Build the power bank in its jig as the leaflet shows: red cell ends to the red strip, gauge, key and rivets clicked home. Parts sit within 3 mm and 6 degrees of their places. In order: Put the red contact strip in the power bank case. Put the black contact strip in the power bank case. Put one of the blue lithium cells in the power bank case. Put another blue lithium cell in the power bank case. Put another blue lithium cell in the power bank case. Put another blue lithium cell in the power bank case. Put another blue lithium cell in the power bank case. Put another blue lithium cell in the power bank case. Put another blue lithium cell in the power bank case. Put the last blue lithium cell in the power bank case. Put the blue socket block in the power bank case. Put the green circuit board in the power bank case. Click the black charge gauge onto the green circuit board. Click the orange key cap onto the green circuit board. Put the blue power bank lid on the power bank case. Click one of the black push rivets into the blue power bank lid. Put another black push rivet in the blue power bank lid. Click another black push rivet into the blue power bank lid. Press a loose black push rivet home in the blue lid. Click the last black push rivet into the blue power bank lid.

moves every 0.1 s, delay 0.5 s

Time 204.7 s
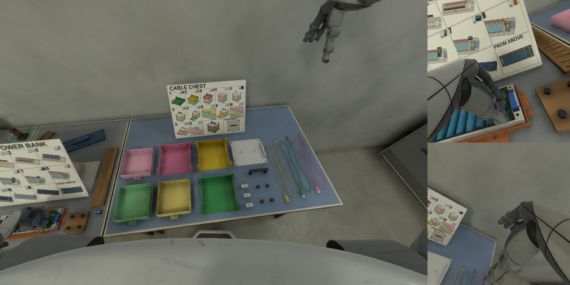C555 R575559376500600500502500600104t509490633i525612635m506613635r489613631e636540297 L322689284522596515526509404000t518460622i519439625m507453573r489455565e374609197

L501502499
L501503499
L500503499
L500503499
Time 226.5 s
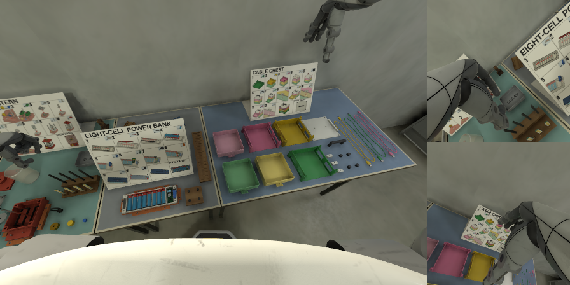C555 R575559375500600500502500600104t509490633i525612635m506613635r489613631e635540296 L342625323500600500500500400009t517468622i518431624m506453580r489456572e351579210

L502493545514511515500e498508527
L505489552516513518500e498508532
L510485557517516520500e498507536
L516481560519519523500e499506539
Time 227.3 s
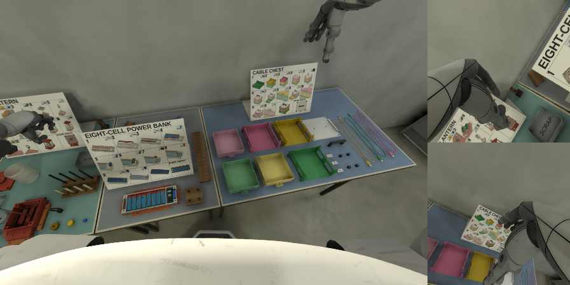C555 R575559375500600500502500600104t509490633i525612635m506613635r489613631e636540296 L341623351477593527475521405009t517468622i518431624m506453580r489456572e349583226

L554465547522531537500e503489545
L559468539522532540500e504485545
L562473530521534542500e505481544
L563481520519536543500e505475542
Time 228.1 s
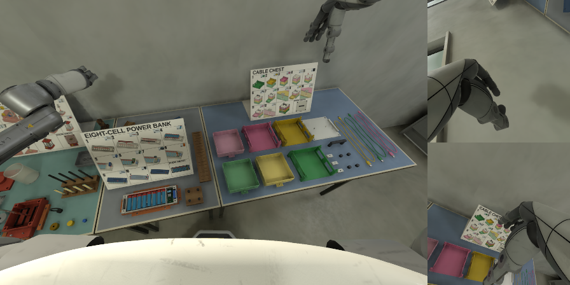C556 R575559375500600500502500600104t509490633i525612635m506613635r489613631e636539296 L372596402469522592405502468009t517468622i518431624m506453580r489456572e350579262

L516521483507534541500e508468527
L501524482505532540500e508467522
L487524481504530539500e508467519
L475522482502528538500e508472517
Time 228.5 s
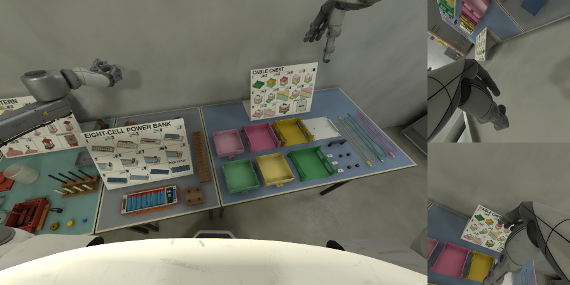C556 R575559375500600500502500600104t509490633i525612635m506613635r489613631e636539295 L400591408518490598418444509009t517468622i518431624m506453580r489456572e352568277

Re498501503 L467517482500525534500e508475515
L463515482498522531500e507477511
L461509483497519527500e507479511
L463506484496516523500e506484508
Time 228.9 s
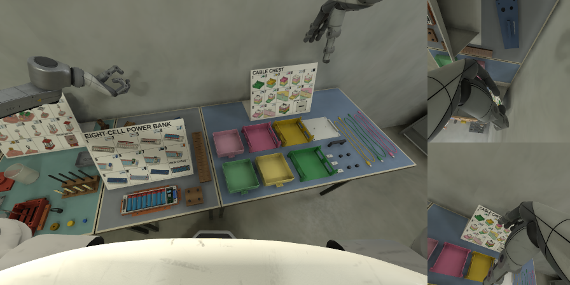C555 R575559375500600500502500600104t509490633i525612635m506613635r489613631e636539295 L409600401566504575474407527009t517468622i518431624m506453580r489456572e354555286

L468503487496513519500e506487508
L474501489496509515500e505491507
L481499491497506511500e504493506
L488499494498504507500
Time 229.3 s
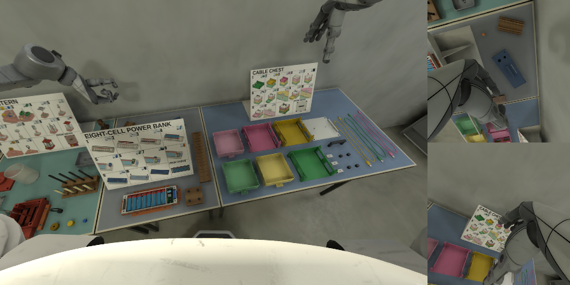C556 R575559375500600500502500600104t509490633i525612635m506613635r489613631e636540295 L397611392578539548532408523009t517468622i518431624m506453580r489456572e356543290

hold
L500499498
hold
hold
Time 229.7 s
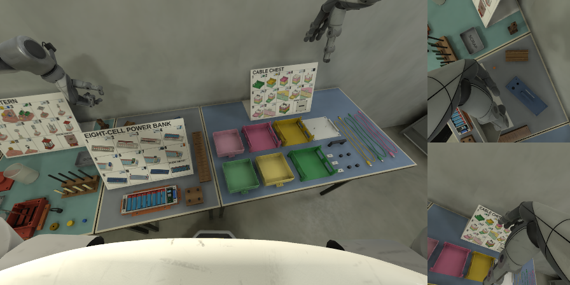C556 R575559375500600500502500600104t509490633i525612635m506613635r489613631e636540296 L382614386572562531560422518009t517468622i518431624m506453580r489456572e357537291

hold
hold
L501498498
hold
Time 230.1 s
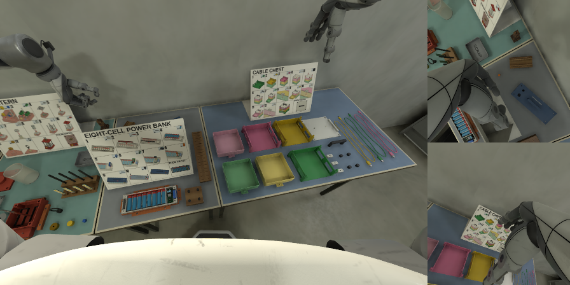C556 R575559375500600500502500600104t509490633i525612635m506613635r489613631e636540295 L379614385569567527565426517009t517468622i518431624m506453580r489456572e358535291

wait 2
L501508498499500503500t500499500i500502499
L500520496497501508500t500496499i500505498m500500498r500500497
L499533495496502513500t500499500i500502500m500499500r500501500
L499544495494502517500i500500501
L498552495493502519500m500500502r500500501
L498555494493503521500m500500501
L498556494493503521500e528521536
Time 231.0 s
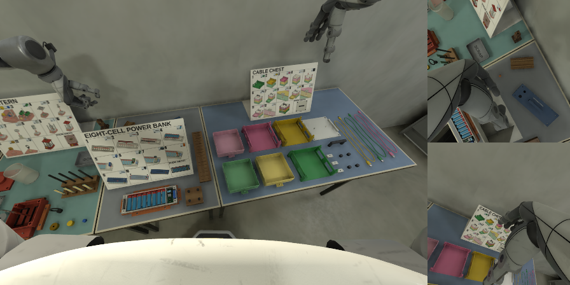C555 R575559375500600500502500600104t509490633i525612635m506613635r489613631e636540296 L379617385567570526568428518008t517467622i518432623m506453580r489456572e358536292

L498555494493502521500e534523538
L499555494494502521500e536531536
L499553494495502520500e537537532
L499552494495501518500
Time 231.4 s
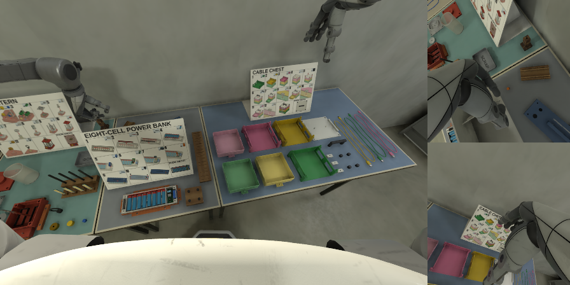C556 R575559375500600500502500600104t509490633i525612635m506613635r489613631e636540296 L377637382548586517583449521007t517466622i518432624m507453580r489457571e363540300

L499547495495501516500
L500537495497501512500
L500525497499500508500
L500512498
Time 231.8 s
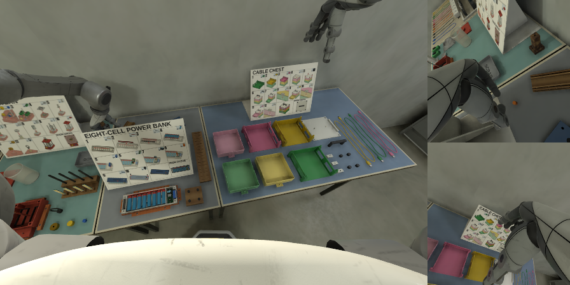C556 R575559375500600500502500600104t509490633i525612635m506613635r489613631e636540295 L375659380525597508594474521008t517466622i518432624m507453580r489456571e375550313

L500503497
hold
hold
hold
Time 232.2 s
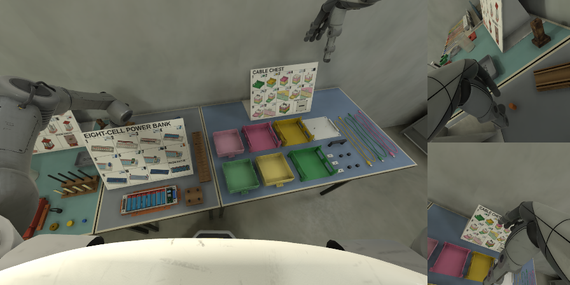C556 R575559375500600500502500600104t509490633i525612635m506613635r489613631e635539295 L373681378502600501598498520008t517466622i518432624m507453580r489456571e389566322

hold
L500499499
L499499499
hold
L500499499
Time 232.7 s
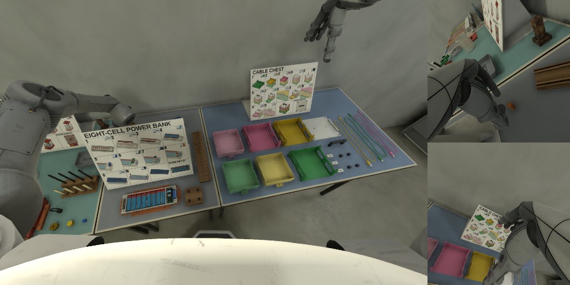C556 R575559375500600500502500600104t509490633i525612635m506613635r489613631e635539295 L373683378500600501598500520008t517466622i518432624m507453580r489456571e391569323

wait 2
L499506499499500500500
L499513500
L499516499
L499514499
L500511498
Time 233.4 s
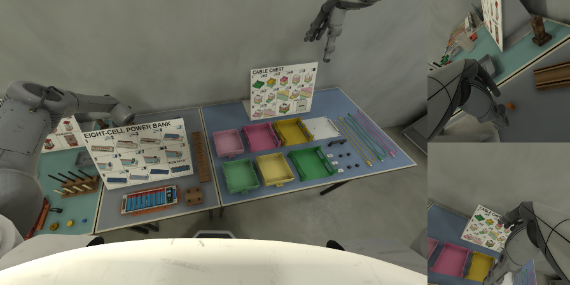C556 R575559375500600500502500600104t509490633i525612635m506613635r489613631e635539295 L373683378500600501598500520008t517466622i518432624m507453580r489456571e391570323

L500508498
hold
L500501499
L500499499
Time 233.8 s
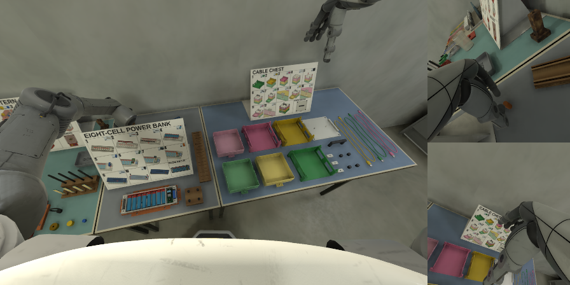C556 R575559375500600500502500600104t509490633i525612635m506613635r489613631e635539295 L372688378500600499598500520008t517466622i518432624m507453580r489456571e394575323

hold
Lt500499500i500502500
Lt501495500i501506500
hold
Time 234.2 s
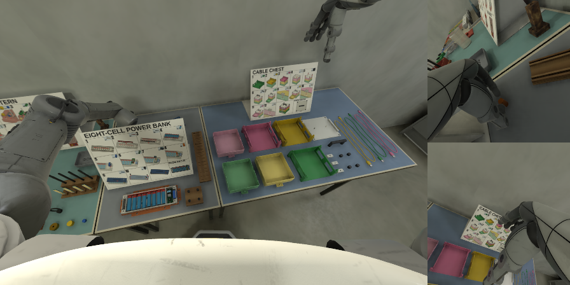C556 R575559375500600500502500600104t509490633i525612635m506613635r489613631e635539295 L372692378500600499598500520008t517466622i518432624m507453580r489456571e396579322

L500498499t501495500i501506499
Lt501495500i500506499
Lt501495500i500505500
Lt500499499i500501499
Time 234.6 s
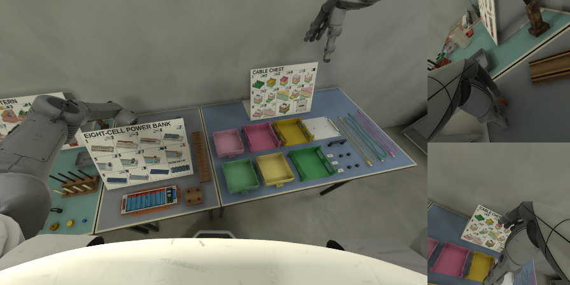C556 R575559375500600500502500600104t509490633i525612635m506613635r489613631e635539295 L372692378500600500598500520007t517466622i518432624m507453580r489456571e396579322

Lt501496498i501504497m500500498r500500498
Lt500496498m500500496r500500497
Lt500495499r500500497
Lm500500497r500500497
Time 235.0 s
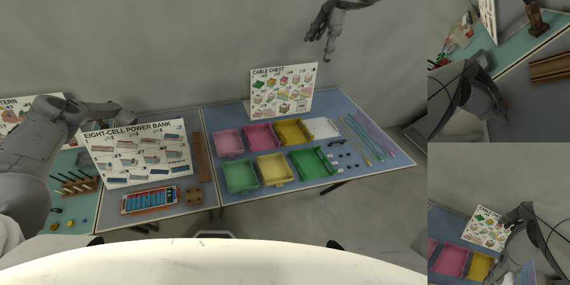C556 R575559375500600500502500600104t509490633i525612635m506613635r489613631e635539295 L372692378500600500598500520000t518461622i519439624m507453580r489456571e396579322

Lm500500497r500500497
L500499498t500496498m500500497r500500497
Lt500497499i500503499r500499498
hold
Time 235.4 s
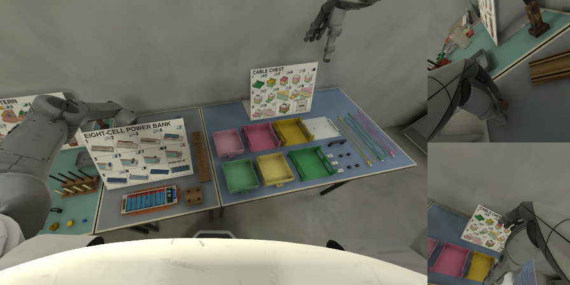C556 R575559375500600500502500600104t509490633i525612635m506613635r489613631e635540295 L372692378500600500598500520000t518461622i519440623m507453577r489456569e396579322

L500498499r500499500
L500492499
L500485498
L501477498
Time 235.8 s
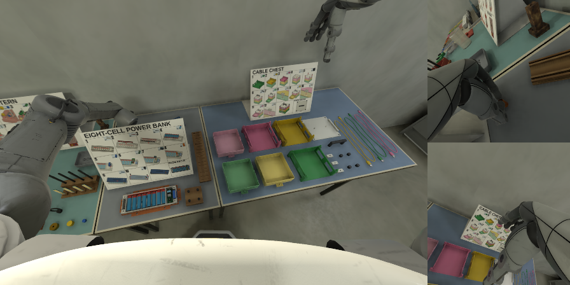C556 R575559375500600500502500600104t509490633i525612635m506613635r489613631e635540295 L372692378500600500598500520000t518460622i519439624m507453573r489456565e396579322

L501469499
L500457499
L500446499
L500439499
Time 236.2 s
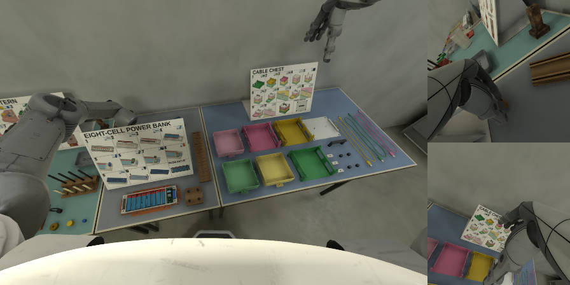C556 R575559375500600500502500600104t509490633i525612635m506613635r489613631e635539295 L372691378500600500598500520000t518460623i519440624m507453573r489455565e395578322

L500435499
L501434498499500500500t500496498
L504435496t500495498i501504498e491456491
L509437490t500495498m500499499r500500499e492457489
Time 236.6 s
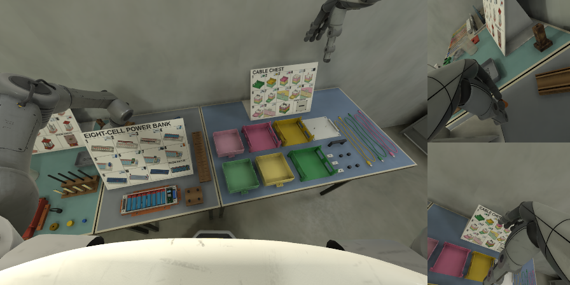C556 R575559375500600500502500600104t509490633i525612635m506613635r489613631e635539295 L372675378500600500598500520000t518460623i519440624m507453573r489455565e389565322

L516441484t500495498e493460487
L525448475499500501500t500495498
L534457467
L540470462498499501500
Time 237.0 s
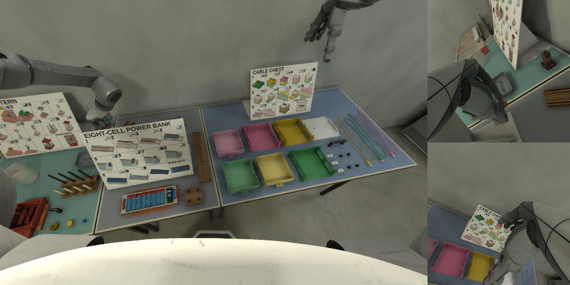C556 R575559375500600500502500600104t509490633i525612635m506613635r489613631e636540295 L373647378500600500598500520000t518460622i519439624m507453573r489455565e381543319

L544481458498499501500
L547491456498500502500
L547496455e515493511
L547499455498500501500
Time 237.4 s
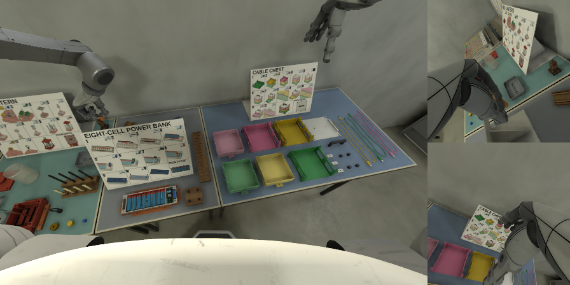C556 R575559375500600500502500600104t509490633i525612635m506613635r489613631e636540295 L379626371499600501598501519000t518460622i519439624m507452572r489455564e377524312

L548500454498499501500
L548500454498499501500
L548500454498500501500
L547503455
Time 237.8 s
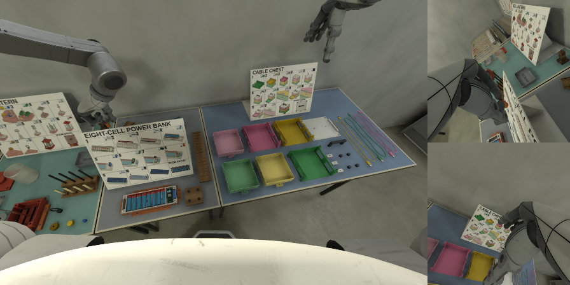C556 R575559375500600500502500600104t509490633i525612635m506613635r489613631e635540296 L400617352496600500598503519000t518460622i519439624m507452572r489455564e377517309

L546508456498500501500e540513530
L543516458t500495498m500500499e547521531
L540524462499500501500t500495498
L533534468t500495498
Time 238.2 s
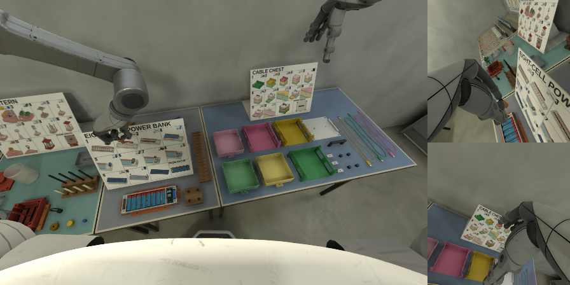C556 R575559375500600500502500600104t509490633i525612635m506613635r489613631e635540296 L420617332494600500598506520000t518460622i519439624m507452572r489455564e385516316

L526542473t500495498
L517547481t500495498
L510550487499499499500t500496498
L505551492t500496498
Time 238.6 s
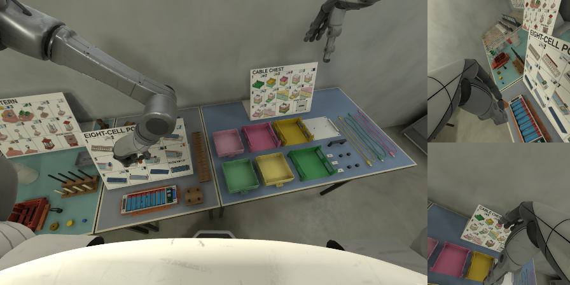C556 R575559375500600500502500600104t509490633i525612635m506613635r489613631e635540296 L438621314492600499598508519000t518460622i519439624m507452572r489455564e402521328

L502550496t500495498e514540500
L500549498t500495499
L500549498t499495499
L499549498t499495498
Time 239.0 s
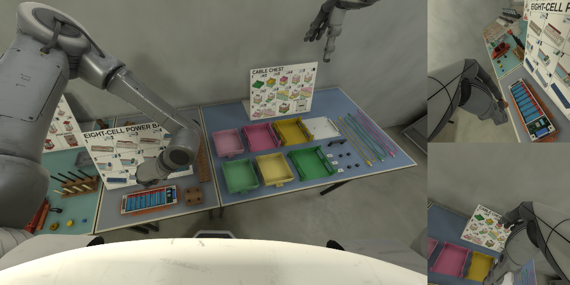C556 R575559375500600500502500600104t509490633i525612635m506613635r489613631e635539296 L448640304491600498598509520000t518460622i519439624m507452571r489455564e419540337

L499545499t500495498
L499536499t499495498
L499524499t499496498
L499512499t499496498
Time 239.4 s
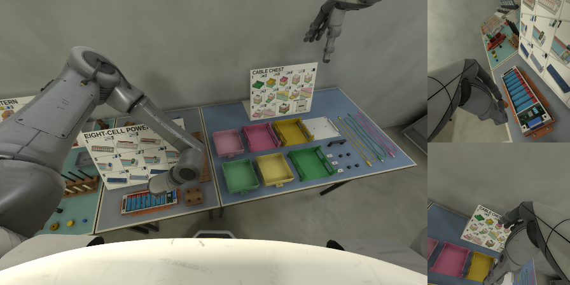C556 R575559375500600500502500600104t509490633i525612635m506613635r489613631e635540295 L450663303491600497598509520000t518460622i519439624m507452571r489455564e425559337

Lt499495498
Lt499496499i500504499
Lt499496499m500500501
Lt499496499i500503499r500500501
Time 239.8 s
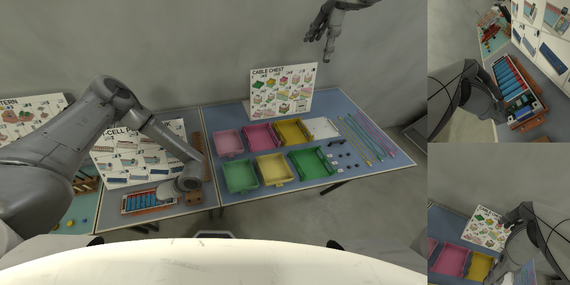C556 R575559375500600500502500600104t509490633i525612635m506613635r489613631e635540295 L450681303492600497598509520000t518460622i519439624m507452571r489455564e428574335

Lt500496498m500500502
L498500500t499497498
Lt499497499
Lt499497499i501504498
